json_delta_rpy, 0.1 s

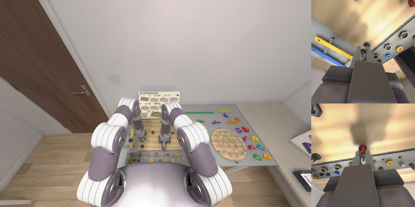R 368 -77 51, 0 0 -100, 0 -100 0, 17. L 391 110 82, 0 0 -100, -86 -51 0, 17. Base. Camera 23 -1 953, 67 -1 -74, -2 -100 0

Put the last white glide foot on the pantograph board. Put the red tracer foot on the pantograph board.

{"right": {"position": {"x": -0.5, "y": 0.5, "z": 0.4}, "grip": 0.00}, "left": {"position": {"x": 4.7, "y": -5.0, "z": -0.9}, "grip": 0.00}}
